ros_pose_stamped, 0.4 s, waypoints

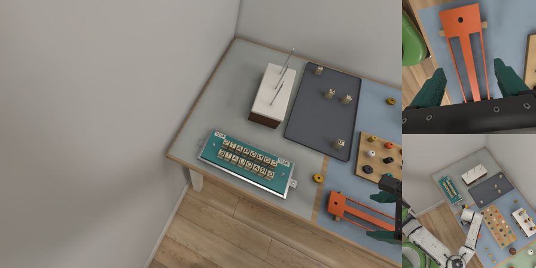R 601 -207 857, 0 0 -100, 97 -26 0, 80. Base. Head 11 64. Camera 503 207 1351, 43 8 -90, 19 -98 0
pose: {position: {x: 0.6005, y: -0.2067, z: 0.8565}, orientation: {x: -0.793, y: -0.609, z: 0.000, w: 0.000}}
gripper: {position: 0.0805}
base: {forward: 0.0000, left: 0.0000, turn_left: 0.000}
head: {pan: 0.190, tilt: 1.122}

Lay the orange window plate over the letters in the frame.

pose: {position: {x: 0.6017, y: -0.2061, z: 0.8281}, orientation: {x: -0.793, y: -0.609, z: 0.000, w: 0.000}}
gripper: {position: 0.0705}
head: {pan: 0.193, tilt: 1.120}
